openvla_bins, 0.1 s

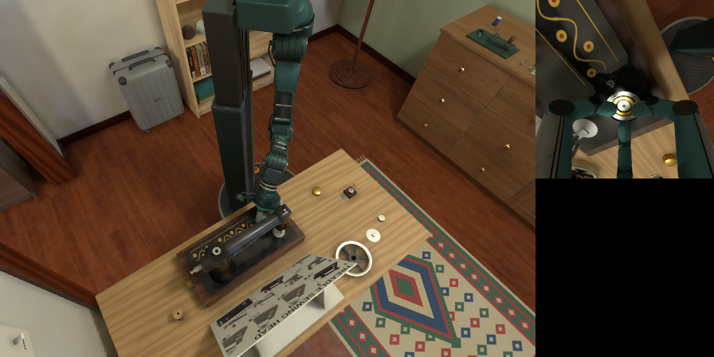R -5 133 1165, 0 59 81, 47 -71 52, 23, tips 0 -21 137, 17 10 136, -16 9 137. Base. Camera 1113, 3 -55 -84

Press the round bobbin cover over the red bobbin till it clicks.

134 120 128 122 126 127 46 128 128 128 128 128 128 128 128 128 128 128 128
